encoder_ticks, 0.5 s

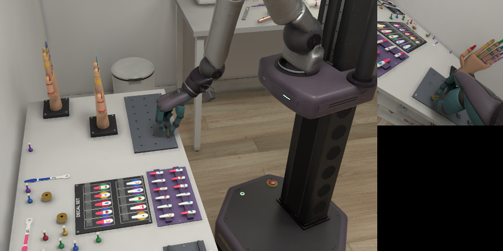R joints 0 41 -13 132 -7 -36 14, 468 -78 799, 12 -3 -99, 96 -24 12, 4, tips 15 33 124, 16 61 125, 6 44 74, -10 40 66, -21 39 59. Torso joints 654. Base. Camera 922 966 1629, -37 -72 -58, -90 44 1
2054,2515,1901,3546,1974,1634,2204,4,15,33,124,16,61,125,6,44,74,-10,40,66,-21,39,59,654,0,0,2048

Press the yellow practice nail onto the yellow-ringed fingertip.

2053,2515,1901,3546,1974,1635,2204,1,15,40,124,17,51,126,6,44,74,-10,40,65,-21,39,59,654,0,0,2048
